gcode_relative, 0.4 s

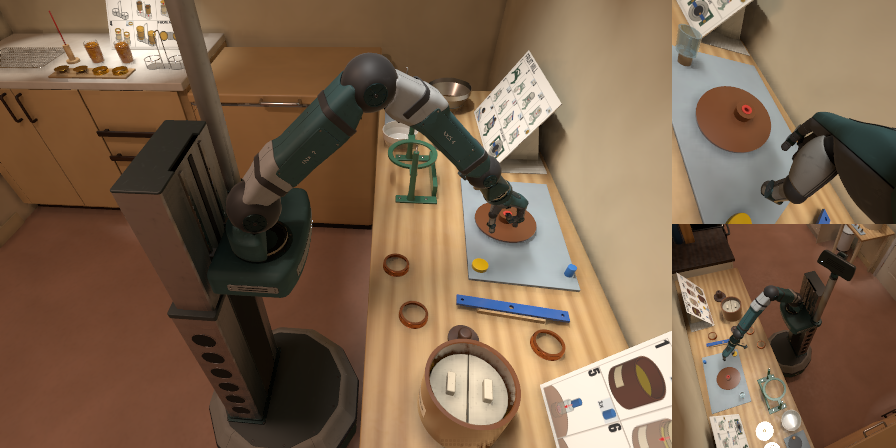R 655 186 117, 2 -6 -100, 93 36 0, 34, tips 15 13 124, 15 81 125, 6 43 74. Base. Camera 316 -597 872, -10 71 -70, 99 10 -4

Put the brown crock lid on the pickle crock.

G91 G1 X32.2 Y80.2 Z-18.9 A1.7 B0.8 C2.4 S38.5
M100 (thumb) 0.0 -1.8 0.0
M100 (index) 0.0 1.4 0.0
